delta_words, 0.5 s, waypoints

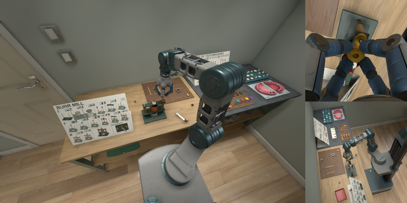R 73 513 502, 0 100 0, -19 0 -98, 23, tips 0 -21 157, 21 0 157, 0 20 157, -21 0 157. Base. Head -15 50. Camera 1561, 0 77 64, 100 0 0

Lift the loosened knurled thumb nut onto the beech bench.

R right 87 down 66 away 31 cw 27 close 14t500510495i482500491m500484492r519500491 B500500500
